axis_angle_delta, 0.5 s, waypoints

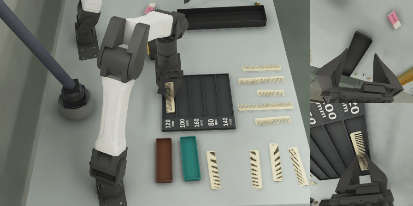R 279 -33 18, 0 0 -100, -98 18 0, 24. L 398 293 127, 0 -2 -100, -5 100 -2, 75. Camera 116 -976 1110, 8 64 -76, 98 -19 -6

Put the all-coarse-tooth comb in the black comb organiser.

right position: -0.1 0.0 -0.2; gripper: 3.9
